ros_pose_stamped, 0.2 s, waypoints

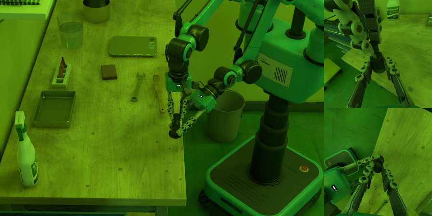R 753 20 161, -1 0 -100, 79 -61 -1, 23. L 744 20 92, 86 -10 -50, -12 -99 0, 30. Camera 1819 966 1275, -57 -55 -61, -70 71 2
right_pose: {position: {x: 0.7525, y: 0.0202, z: 0.1611}, orientation: {x: -0.897, y: -0.442, z: 0.003, w: 0.003}}
right_gripper: {position: 0.0226}
left_pose: {position: {x: 0.7444, y: 0.0203, z: 0.0919}, orientation: {x: 0.864, y: -0.049, z: 0.500, w: 0.031}}
left_gripper: {position: 0.0298}

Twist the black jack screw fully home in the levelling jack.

right_pose: {position: {x: 0.7520, y: 0.0206, z: 0.1611}, orientation: {x: -0.898, y: -0.440, z: 0.003, w: 0.004}}
right_gripper: {position: 0.0517}
left_pose: {position: {x: 0.7445, y: 0.0202, z: 0.0928}, orientation: {x: 0.864, y: -0.048, z: 0.500, w: 0.029}}
left_gripper: {position: 0.0205}
